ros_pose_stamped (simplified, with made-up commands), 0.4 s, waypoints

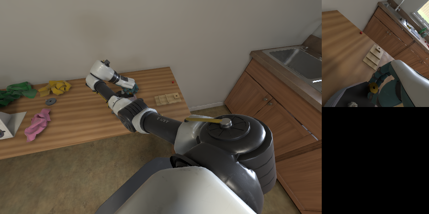R 564 -281 142, 1 0 -100, -46 -89 0, 17, tips 14 30 125, 24 63 126, 6 62 125, -11 43 56, -22 42 50. Base. Head -43 53. Camera 47 -53 690, 44 -41 -80, -68 -73 0
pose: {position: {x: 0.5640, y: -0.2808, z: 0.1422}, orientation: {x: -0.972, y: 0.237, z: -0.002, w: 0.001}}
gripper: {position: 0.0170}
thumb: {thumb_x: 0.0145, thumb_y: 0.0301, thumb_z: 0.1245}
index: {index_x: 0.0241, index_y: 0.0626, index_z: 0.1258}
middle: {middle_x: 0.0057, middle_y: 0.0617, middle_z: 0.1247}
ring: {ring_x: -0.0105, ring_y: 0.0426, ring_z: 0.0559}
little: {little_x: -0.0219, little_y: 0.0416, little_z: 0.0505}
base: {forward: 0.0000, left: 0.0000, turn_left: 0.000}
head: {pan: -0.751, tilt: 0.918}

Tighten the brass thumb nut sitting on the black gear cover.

pose: {position: {x: 0.5640, y: -0.2802, z: 0.1426}, orientation: {x: -0.992, y: -0.124, z: 0.001, w: 0.001}}
gripper: {position: 0.0231}
thumb: {thumb_x: 0.0147, thumb_y: 0.0265, thumb_z: 0.1246}
index: {index_x: 0.0241, index_y: 0.0662, index_z: 0.1259}
middle: {middle_x: 0.0056, middle_y: 0.0659, middle_z: 0.1249}
ring: {ring_x: -0.0106, ring_y: 0.0425, ring_z: 0.0556}
little: {little_x: -0.0214, little_y: 0.0417, little_z: 0.0503}
base: {forward: 0.0000, left: -0.0001, turn_left: 0.000}
head: {pan: -0.749, tilt: 0.919}
